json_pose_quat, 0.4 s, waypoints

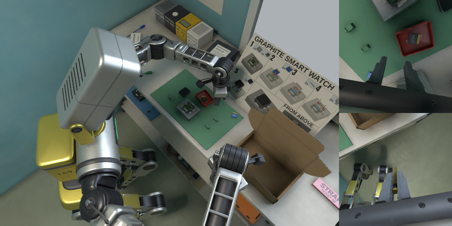R 398 -223 230, 1 0 -100, 31 -95 0, 8. L 521 171 61, -1 0 -100, 26 97 0, 36. Base. Camera 236 -402 1017, 6 50 -86, 98 -21 -5
{"right": {"position": [0.398, -0.223, 0.230], "rotation": [0.001, -0.987, -0.158, -0.005], "gripper": 0.008}, "left": {"position": [0.521, 0.171, 0.061], "rotation": [0.003, -0.129, -0.992, 0.001], "gripper": 0.036}, "base": [0.000, 0.000, 0.000]}

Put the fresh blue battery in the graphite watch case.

{"right": {"position": [0.397, -0.223, 0.230], "rotation": [0.001, -0.988, -0.156, -0.004], "gripper": 0.000}, "left": {"position": [0.580, 0.112, 0.056], "rotation": [-0.001, -0.243, -0.970, -0.002], "gripper": 0.040}}
